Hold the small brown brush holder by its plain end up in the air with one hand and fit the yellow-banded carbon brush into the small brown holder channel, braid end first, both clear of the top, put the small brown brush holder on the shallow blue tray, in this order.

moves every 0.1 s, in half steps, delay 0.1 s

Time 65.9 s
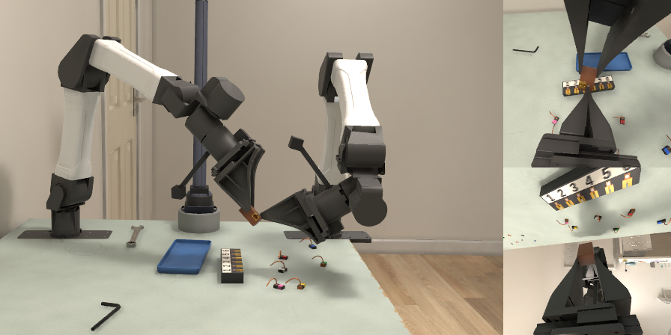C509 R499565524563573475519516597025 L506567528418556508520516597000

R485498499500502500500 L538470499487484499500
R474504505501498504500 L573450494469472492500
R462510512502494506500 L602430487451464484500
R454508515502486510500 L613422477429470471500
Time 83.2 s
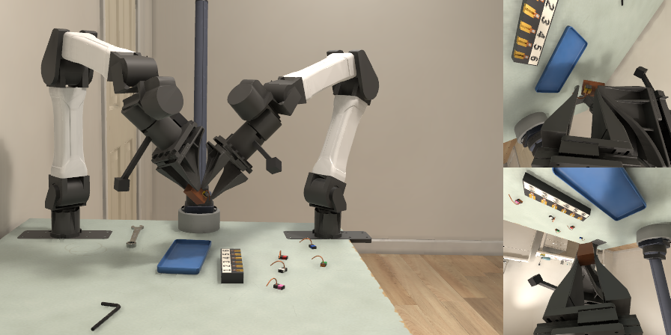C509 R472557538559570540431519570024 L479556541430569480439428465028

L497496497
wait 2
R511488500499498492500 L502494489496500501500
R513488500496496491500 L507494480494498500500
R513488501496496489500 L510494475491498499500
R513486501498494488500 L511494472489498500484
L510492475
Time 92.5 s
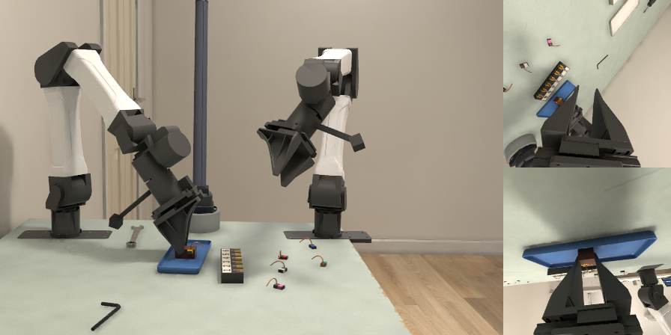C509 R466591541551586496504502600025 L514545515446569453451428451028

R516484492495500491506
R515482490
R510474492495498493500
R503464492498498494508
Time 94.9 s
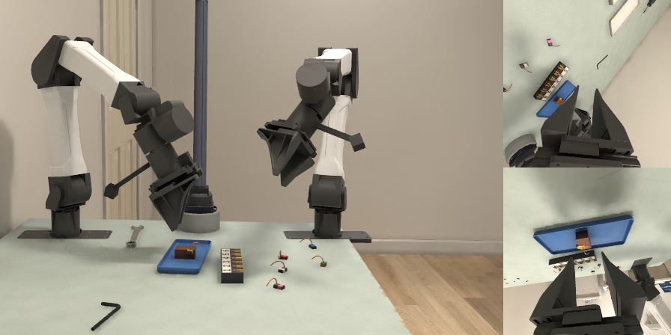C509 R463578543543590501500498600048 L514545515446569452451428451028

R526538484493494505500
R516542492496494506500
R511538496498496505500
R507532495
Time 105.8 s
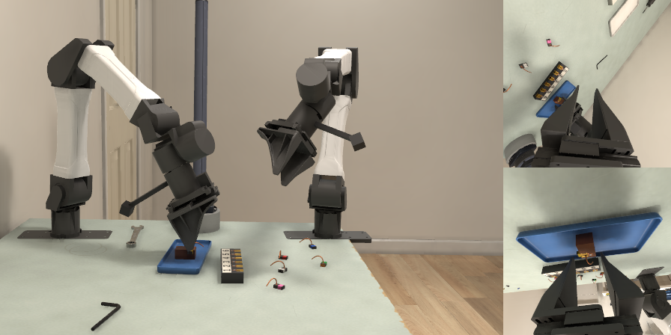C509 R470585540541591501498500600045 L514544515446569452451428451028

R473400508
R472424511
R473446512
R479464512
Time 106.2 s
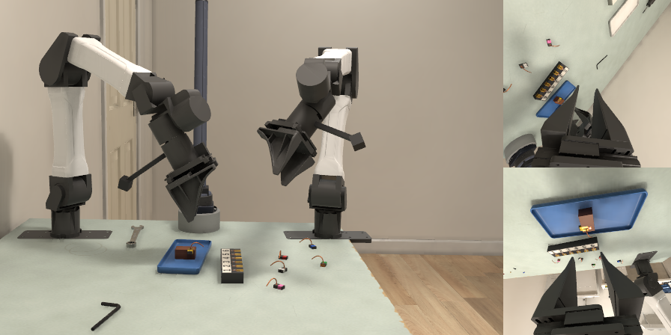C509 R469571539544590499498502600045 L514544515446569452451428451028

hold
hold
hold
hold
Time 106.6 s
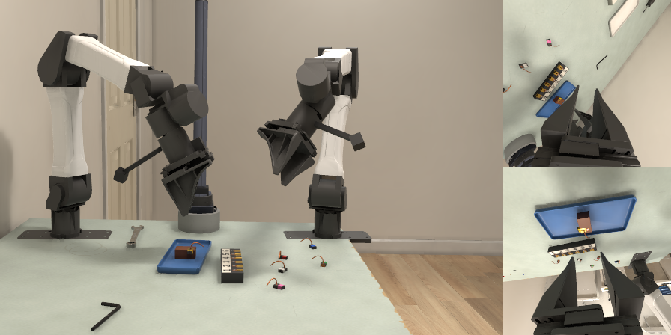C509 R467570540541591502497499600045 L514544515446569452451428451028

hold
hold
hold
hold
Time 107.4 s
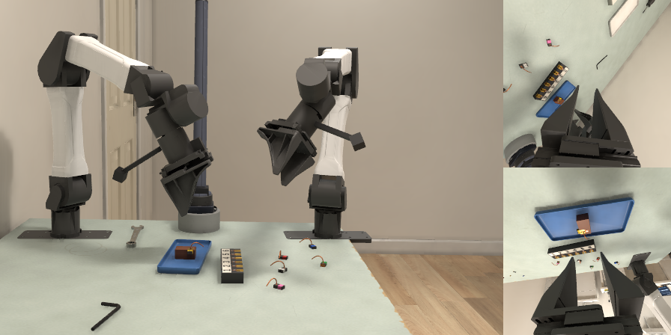C509 R466570541540592502497499600045 L514544515446569452451428451028

done
